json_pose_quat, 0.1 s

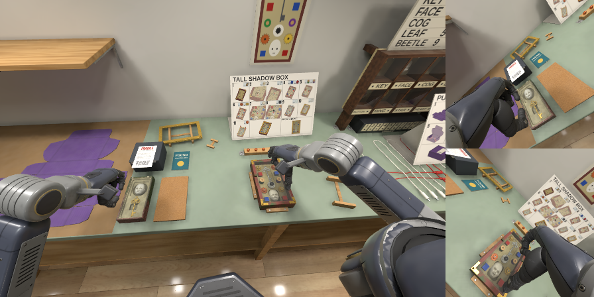R 410 -250 144, 0 0 -100, 99 16 0, 76, tips 15 -15 122, 20 35 72, 4 118 123, -13 117 118, -19 34 62. L 408 250 143, 0 0 -100, -99 15 0, 9, tips 18 -30 107, 18 -64 108, 7 -44 74, -10 -40 66, -22 -39 59. Base. Camera 111 -14 618, 67 -11 -73, -17 -99 0
{"right": {"position": [0.410, -0.250, 0.144], "rotation": [0.000, 0.649, 0.761, 0.003], "gripper": 0.076, "thumb": [0.015, -0.015, 0.122], "index": [0.020, 0.035, 0.072], "middle": [0.004, 0.118, 0.123], "ring": [-0.013, 0.117, 0.118], "little": [-0.019, 0.034, 0.062]}, "left": {"position": [0.408, 0.250, 0.143], "rotation": [0.000, -0.653, 0.758, 0.002], "gripper": 0.009, "thumb": [0.018, -0.030, 0.107], "index": [0.018, -0.064, 0.108], "middle": [0.007, -0.044, 0.074], "ring": [-0.010, -0.040, 0.066], "little": [-0.022, -0.039, 0.059]}, "base": [0.000, 0.000, 0.000]}

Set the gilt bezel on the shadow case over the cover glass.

{"left": {"position": [0.408, 0.251, 0.143], "rotation": [0.000, -0.652, 0.758, 0.001], "little": [-0.021, -0.039, 0.059]}, "base": [0.003, 0.006, 0.086]}
